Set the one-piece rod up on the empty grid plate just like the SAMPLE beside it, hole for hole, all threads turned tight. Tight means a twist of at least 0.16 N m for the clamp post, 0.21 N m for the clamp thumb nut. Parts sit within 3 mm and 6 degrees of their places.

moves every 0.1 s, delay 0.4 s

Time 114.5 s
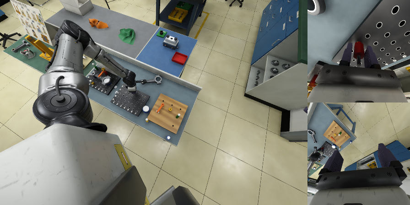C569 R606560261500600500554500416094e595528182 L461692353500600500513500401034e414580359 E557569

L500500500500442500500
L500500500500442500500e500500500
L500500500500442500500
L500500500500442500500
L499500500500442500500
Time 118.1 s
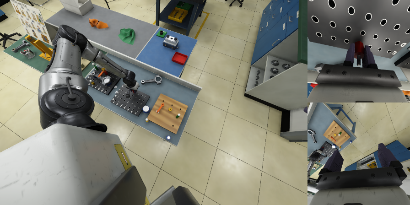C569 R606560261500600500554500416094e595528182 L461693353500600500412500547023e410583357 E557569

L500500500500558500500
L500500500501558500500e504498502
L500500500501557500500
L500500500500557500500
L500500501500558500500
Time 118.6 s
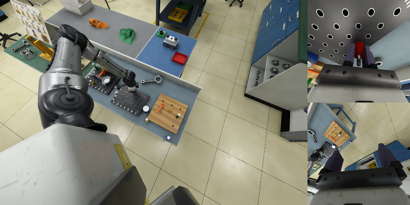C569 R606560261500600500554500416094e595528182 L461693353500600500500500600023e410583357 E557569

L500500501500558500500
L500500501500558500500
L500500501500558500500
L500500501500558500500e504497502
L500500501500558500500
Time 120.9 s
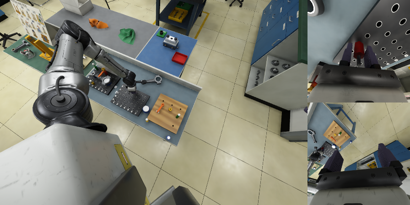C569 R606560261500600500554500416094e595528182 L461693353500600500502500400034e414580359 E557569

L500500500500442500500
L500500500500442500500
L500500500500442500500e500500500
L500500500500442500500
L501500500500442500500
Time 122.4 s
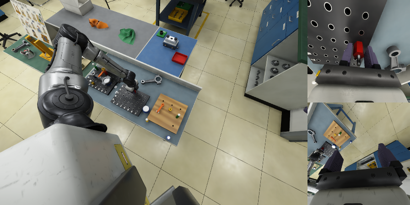C569 R606560261500600500554500416094e595528182 L461693353500600500535500594034e411583357 E557569

L500500500500443500500
L500500500500442500500
L500500500500442500500
L500500500500442500500
L500500500500441500500
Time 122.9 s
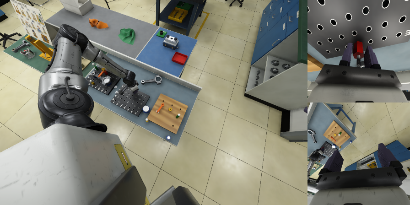C569 R606560261500600500554500416094e595528182 L461693353500600500434500575034e410583357 E557569

L500500500500445500466
L500500500500466500500
L500500500500488500500
hold
hold
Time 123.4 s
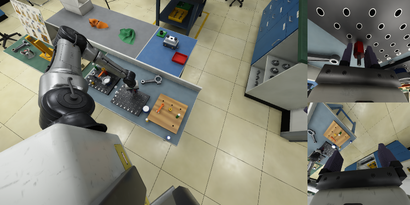C569 R606560261500600500554500416094e595528182 L461693353500600500403500476034e409584356 E557569

hold
L500500500500504499500
L500500500500525499500
L500500500500547500500e504498502
L500500500500556500500
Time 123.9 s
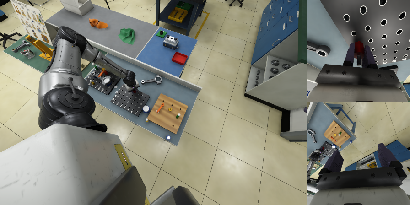C569 R606560261500600500554500416094e595528182 L461693353499600500415499447023e409584356 E557569

L500500500500558500500
L500500500500559500500
L500500500500559500500
L500500500500558500500
L500500500500559500500
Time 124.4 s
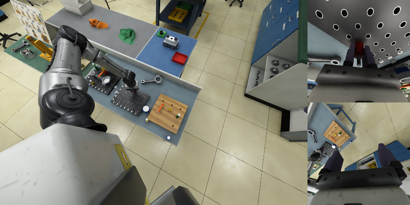C569 R606560261500600500554500416094e595528182 L461693353500600500400500502023e410583357 E557569

L500500500500559500500e503497502
L500500500500559500500
L500500500500559500500
L500500500500559500500
L500500500500558500500
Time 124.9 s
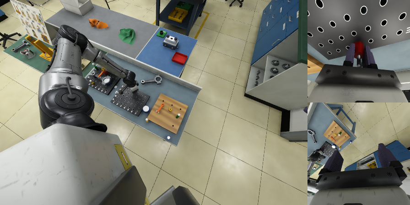C569 R606560261500600500554500416094e595528182 L461693353500600500457500590023e410583357 E557569

L500500500500558500500
L500500501500559500500e504497502
L500500501500559500500
L500500501500558500500
L500500501500558500500
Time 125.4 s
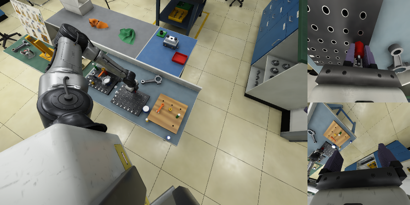C569 R606560261500600500554500416094e595528182 L461693353500600500561500579023e411582357 E557569

L500500501500559500500
L500500501500559500500
L500500501500558500500e504498502
L500500501500559500500
L501500500500559500500
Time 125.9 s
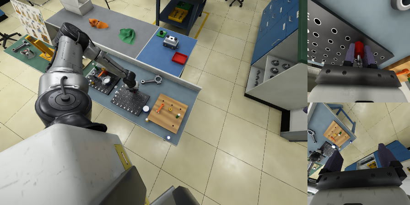C569 R606560261500600500554500416094e595528182 L461693353500600500598500483023e412582358 E557569

L501500500500555500500
L501500500500534500500
L501500500500512500500
hold
hold
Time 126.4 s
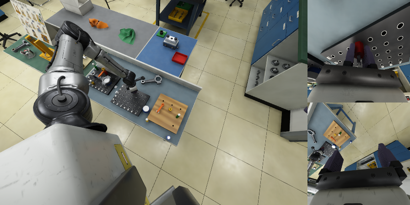C569 R606560261500600500554500416094e595528182 L461693353500600500529500404023e414580359 E557569

L501500500500500500511
hold
hold
hold
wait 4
L499500500500496500500
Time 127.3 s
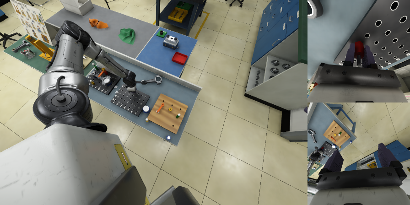C569 R606560261500600500554500416094e595528182 L461693353500600500498500400023e414580359 E557569

L499500500500476500500
L499500500500454500500
L500500500500443500500e500500500
L500500500500442500500
L501500501500442500500
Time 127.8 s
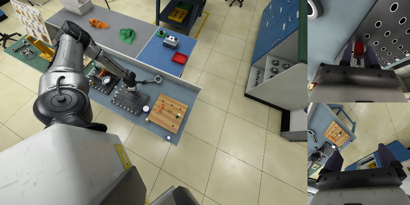C569 R606560261500600500554500416094e595528182 L462693353500600500500500400034e414580359 E557569

L499500500500442500500
L500500500500442500500
L500500500500442500500
L500500500500442500500
L500500500500441500500
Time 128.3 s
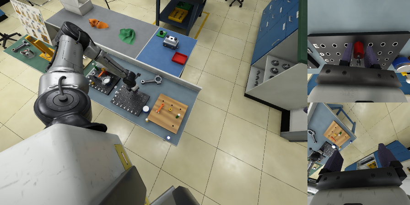C569 R606560261500600500554500416094e595528182 L461693353500600500583500445034e413581358 E557569

L500500500500442500500
L500500500500442500500e500500500
L500500500500442500500
L500500500500442500500
L499500500500442500500
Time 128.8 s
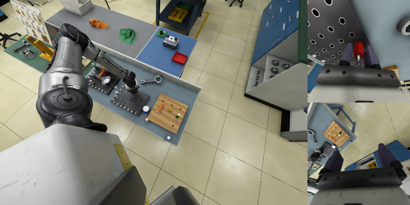C569 R606560261500600500554500416094e595528182 L461693353500600500587500549034e411582357 E557569

L500500500500442500500
L501500500500442500500
L500500500500442500500
L500500500500442500500e499499500
L500500500500442500500
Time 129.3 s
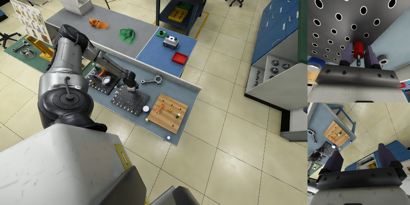C569 R606560261500600500554500416094e595528182 L461693353500600500497500600034e411583357 E557569

L501500500500442499500
L499500500500441500500
L499500500500442500500
L500500500500446500466
L500500500500466500500
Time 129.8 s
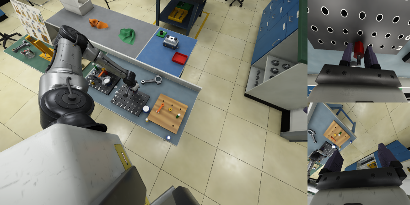C569 R606560261500600500554500416094e595528182 L462693354500600500410500544034e410584357 E557569

hold
L500500500
hold
L500500500500500500500
hold
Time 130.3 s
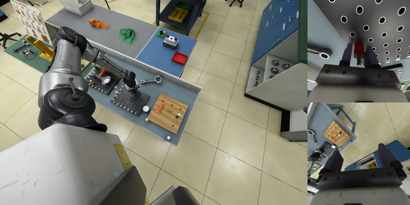C569 R606560261500600500554500416094e595528182 L461693353500600500412500453034e409584356 E557569

hold
L500500500500504500500
L500500500500523500500
L500500500500544500500e503497502
L500500500500555500500
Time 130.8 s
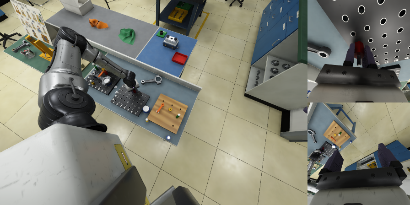C569 R606560261500600500554500416094e595528182 L461693353500600500413500451023e409584356 E557569

L500500500500557500500
L500500500500556500500
L500500500500556500500
L500500500500556500500
L500500500500556500500
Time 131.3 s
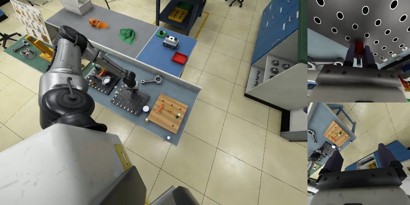C569 R606560261500600500554500416094e595528182 L461693353500600500401500515023e410584357 E557569

L500500500500557500500e503497502
L500500500500557500500
L500500500500556500500
L499500500500556500500
L499500500500556500500
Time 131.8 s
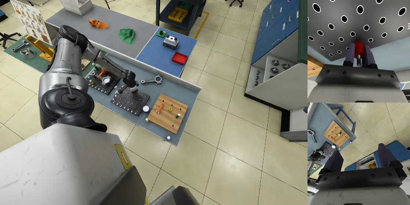C569 R606560261500600500554500416094e595528182 L461693353500600500464500593023e410583357 E557569

L500500501500556500500
L500500501500557500500
L500500501500557500500e504498502
L500500501501556500500
L500500501501555500500
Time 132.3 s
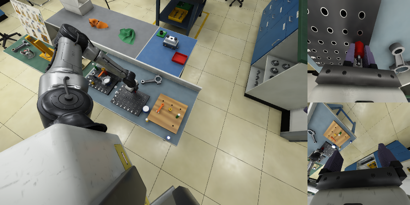C569 R606560261500600500554500416094e595528182 L461693353500600500563500577023e411583357 E557569

L500500501500548500500
L500500501500542500500
L500500501500539500500
L500500501500539500500e504497502
L500500501500539500500
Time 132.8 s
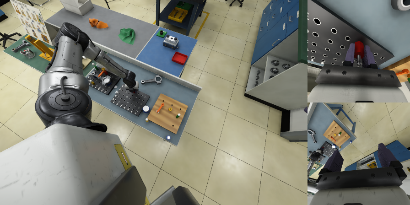C569 R606560261500600500554500416094e595528182 L461693353500600500599500485023e412582358 E557569

L500500500500537500500
L500500500500523500500
L499500500500509500500
hold
hold
